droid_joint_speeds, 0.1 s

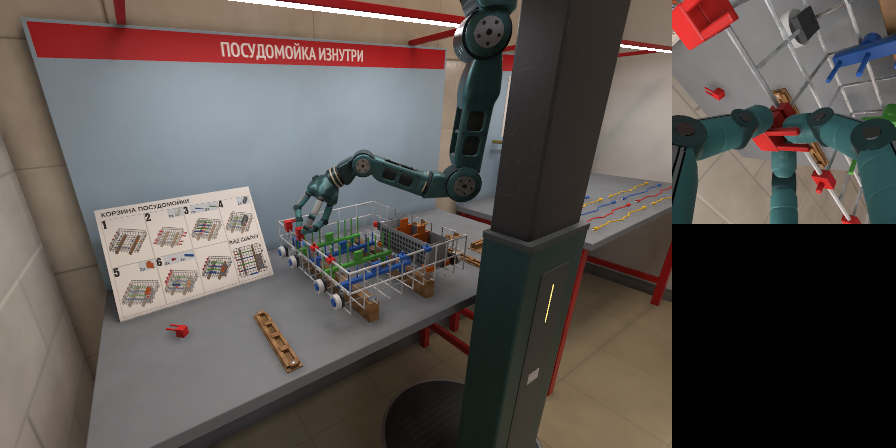R joints -54 -3 113 -2 -47 -146, 302 378 183, 0 55 -84, -85 -44 -29, 13, tips 0 -18 152, 7 4 147, -16 9 152. Torso joints 828. Base. Camera -480 731 505, 81 -47 -34, -51 -86 -4

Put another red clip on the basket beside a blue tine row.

[0.00, 0.00, 0.00, 0.00, 0.00, 0.00, 1.00, 0.000, -0.040, 0.019, 0.000, 0.000, 0.000, -0.040, 0.050, 0.030, 0.000, 0.000, 0.000, 0.00]
